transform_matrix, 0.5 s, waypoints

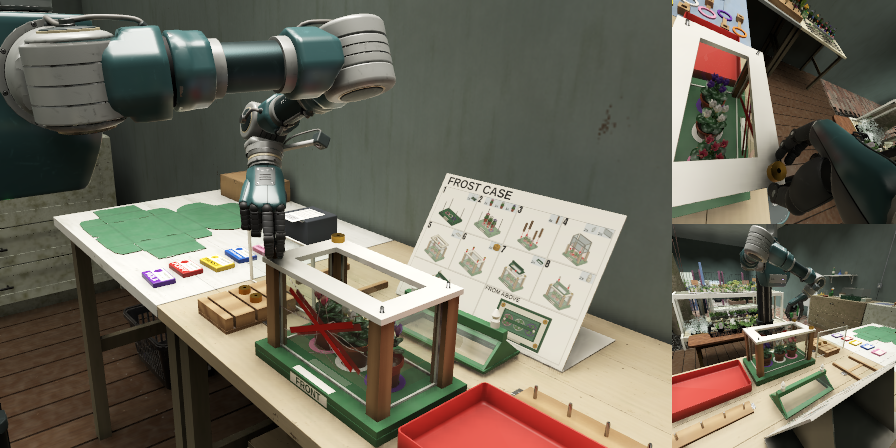R 394 -34 216, 1 0 -100, -56 -83 0, 31, tips 15 24 124, 24 70 125, 6 70 125, -10 41 63, -21 39 59. Base. Camera -129 -849 565, 60 74 -30, 78 -63 1
matrix: 0.830 -0.558 0.005 0.394 -0.558 -0.830 0.001 -0.034 0.004 -0.004 -1.000 0.216; gripper: 0.031; thumb: 0.015 0.024 0.124; index: 0.024 0.070 0.125; middle: 0.006 0.070 0.125; ring: -0.010 0.041 0.063; little: -0.021 0.039 0.059
base: 0.000 0.000 0.000

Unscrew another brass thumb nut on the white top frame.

matrix: -0.154 -0.988 0.008 0.394 -0.988 0.154 0.000 -0.036 -0.001 -0.008 -1.000 0.216; gripper: 0.030; ring: -0.010 0.041 0.065; little: -0.021 0.039 0.060
